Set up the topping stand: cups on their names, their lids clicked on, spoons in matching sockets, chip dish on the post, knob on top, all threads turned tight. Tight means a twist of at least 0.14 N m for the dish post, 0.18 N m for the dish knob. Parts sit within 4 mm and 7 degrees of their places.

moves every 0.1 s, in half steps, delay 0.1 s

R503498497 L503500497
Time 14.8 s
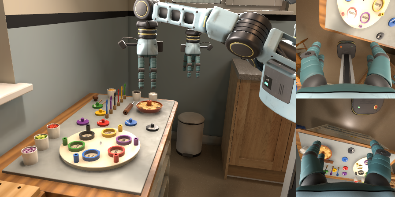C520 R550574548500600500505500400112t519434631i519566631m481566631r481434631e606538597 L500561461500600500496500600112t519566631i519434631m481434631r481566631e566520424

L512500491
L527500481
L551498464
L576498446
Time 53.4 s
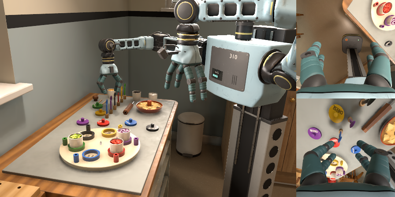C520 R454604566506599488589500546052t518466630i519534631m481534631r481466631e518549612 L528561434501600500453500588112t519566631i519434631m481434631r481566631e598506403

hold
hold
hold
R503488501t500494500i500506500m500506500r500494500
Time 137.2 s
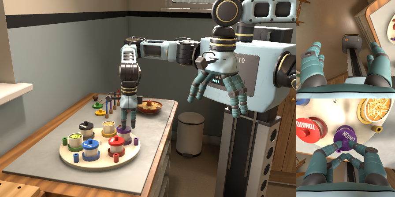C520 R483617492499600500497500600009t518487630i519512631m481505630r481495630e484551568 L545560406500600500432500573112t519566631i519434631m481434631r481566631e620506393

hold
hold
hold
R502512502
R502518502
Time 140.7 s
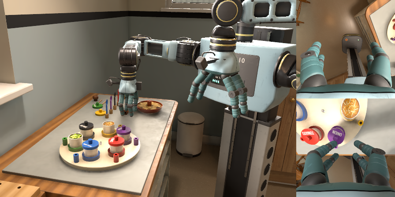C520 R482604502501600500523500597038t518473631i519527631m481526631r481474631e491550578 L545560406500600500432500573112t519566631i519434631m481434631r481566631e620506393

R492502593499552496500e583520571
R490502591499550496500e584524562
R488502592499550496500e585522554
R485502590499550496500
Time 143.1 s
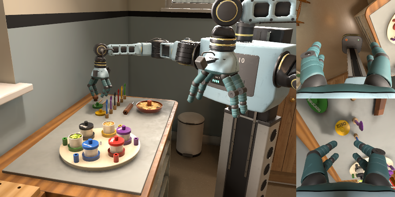C520 R439612572495599487591499460038t518473631i519527631m481527631r481473631e516556596 L544560406500600500432500573112t519566631i519434631m481434631r481566631e620506393

R494566503499536504500
R498550500498524502500
R502530500
R502516500500506502500
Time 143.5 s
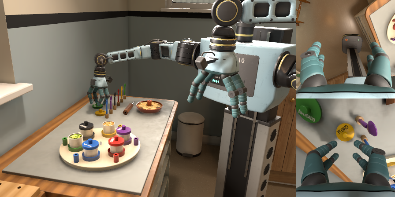C520 R436623573491599487580500440038t518473631i519527631m481527631r481473631e516557595 L544560406500600500432500573112t519566631i519434631m481434631r481566631e620506393

hold
hold
hold
R502510502t500504500i500495500m500495500r500505500
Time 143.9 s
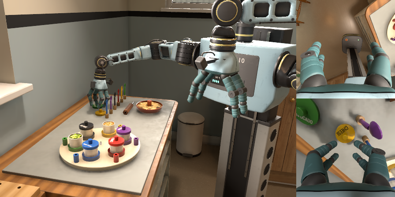C520 R436626573490599488578500438038t518473631i519527631m481527631r481473631e515557595 L544560406500600500432500573112t519566631i519434631m481434631r481566631e620506393

R502522502
R502534502t500504500m500495500r500505500
R502538502t500504500i500495500m500495500r500505500
R502534502t500504500i500495500m500495500r500505500
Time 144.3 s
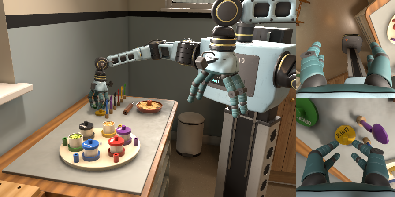C520 R436629573490599488579500438030t518477631i519523631m481522631r481478631e515557595 L544560406500600500432500573112t519566631i519434631m481434631r481566631e620506393

R502526500t500504500m500495500r500505500
R502514500t500504500i500495500m500495500r500505500
Rt500504500i500495500m500495500r500505500
Rt500504500m500495500r500505500
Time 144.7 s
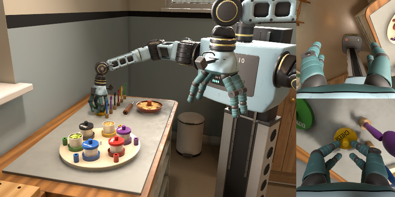C520 R436634573490599488579500438021t518481631i519518631m481517631r481483631e514557594 L544560406500600500432500573112t519566631i519434631m481434631r481566631e620506393

Rt500504500i500495500m500495500r500505500
Rt500504500i500495500m500495500r500505500
Rt500499500m500495500r500505500
Ri500501500m500495500r500505500
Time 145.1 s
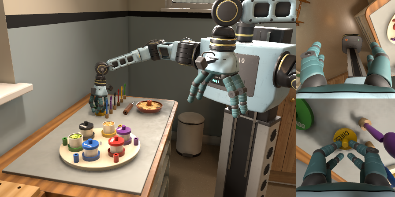C520 R436634573490599488579500438013t518485631i519514631m481512631r481488631e514557594 L545560406500600500432500573112t519566631i519434631m481434631r481566631e620506393

Ri500501500m500495500r500505500
Rt500501499i500498499m500498499r500501499
Rt500509497i500486494m500488494r500511494
R502494500t500517493i500475487m500478486r500522486
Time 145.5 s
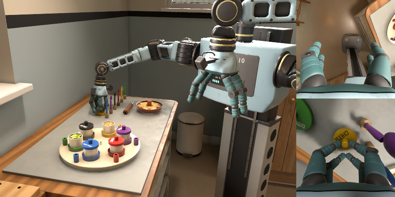C520 R436634573490599488579500438014t518484631i519514631m481507631r481493631e513557594 L544560406500600500432500573112t519566631i519434631m481434631r481566631e620506393

R502482500500498500500t500521490i500469482m500472481r500528481
R504462499500494500500r500527482e507506503
R504440499500486500500t500519491r500526483
R505416493500476500500m500474483
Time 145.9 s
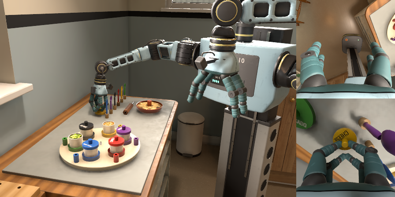C520 R436632573491599488579500439009t518486630i519511630m481505630r481495629e514557595 L544560406500600500432500573112t519566631i519434631m481434631r481566631e620506393

R508394486500468500500
R511382472500462500500e507494503
R520376454500458500500e498492500
R528392430500456500500e493498497
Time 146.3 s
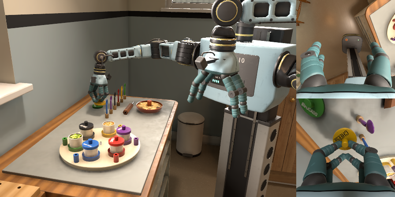C520 R437617571492599486588500452009t518486630i519511630m481505630r481495629e516556595 L544560406500600500432500573112t519566631i519434631m481434631r481566631e620506393

R538418404500454498500
R544454383500454498500
R551486371500454498500
R553510365500454498500
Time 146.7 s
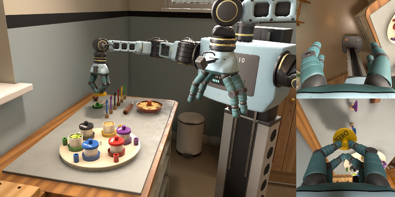C520 R442602558495599485597501475009t518486630i519511630m481505630r481495629e515555595 L545560406500600500432500573112t519566631i519434631m481434631r481566631e620506393

R553520363498454498500e464496482
R555524362498454498500e455496475
R555526362498454500500e448494469
R553526365498456500500e440492460
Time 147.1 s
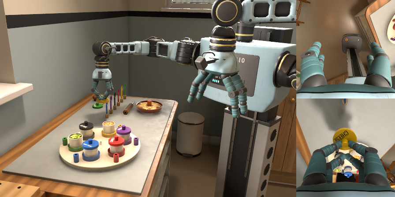C520 R450604536500599485600500500009t518486630i519511630m481505630r481495629e509554592 L544560406500600500432500573112t519566631i519434631m481434631r481566631e620506393

R552528367498456500500
R548526378498460498500
R544526395498464498500
R534524419498472498500
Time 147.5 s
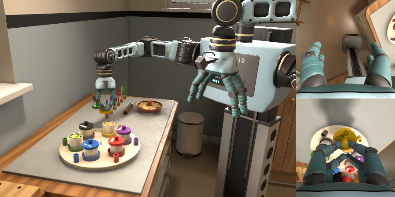C520 R457609515503599485597500524009t518486630i519511630m481505630r481495629e500552586 L544560406500600500432500573112t519566631i519434631m481434631r481566631e620506393

R527524445498482500500
R517520469498490500500
R509514484
R505508495500498500500
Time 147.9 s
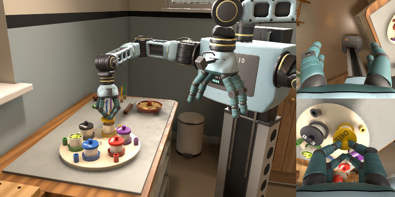C520 R462613504506599486593500536009t518486630i519511630m481505630r481495629e494551580 L544560406500600500432500573112t519566631i519434631m481434631r481566631e620506393

hold
hold
R502498500
hold
hold
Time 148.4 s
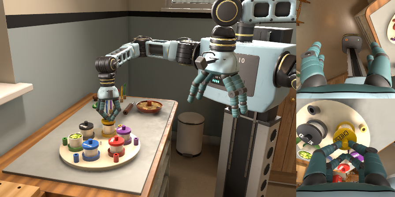C520 R462614503506599486593500537009t518486630i519511630m481505630r481495629e493551579 L544560406500600500432500573112t519566631i519434631m481434631r481566631e620506393

R502502502
R502506502
R502512502
R502516502
R504518501
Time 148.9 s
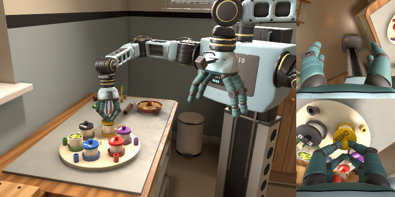C520 R462615504506599486593500537009t518486630i519511630m481505630r481495629e493551580 L544560406500600500432500573112t519566631i519434631m481434631r481566631e620506393

R504518499
R504512499
hold
hold
